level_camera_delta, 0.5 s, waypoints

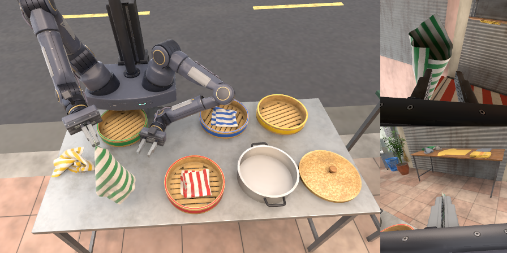R -319 635 489, 55 21 -81, -83 0 -56, 2. L -215 877 615, -28 -8 -96, 96 4 -29, 38. Base. Camera 1796, -2 76 65, 100 2 0

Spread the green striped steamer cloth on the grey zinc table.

R485488518500493500501 L503502511494528504501 B500500500
